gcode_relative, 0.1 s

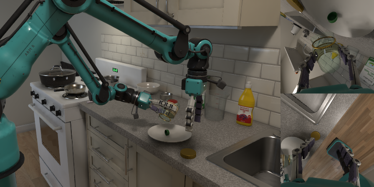R 640 -339 169, 0 1 -100, -91 -41 0, 85. L 776 -88 110, 65 -69 -32, 39 66 -64, 68. Camera -9 -889 507, 58 77 -27, 80 -60 0

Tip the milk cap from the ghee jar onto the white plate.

T2 G91 G1 X0.5 Y11.2 Z2.0 A-6.0 B5.7 C1.6 S56.5
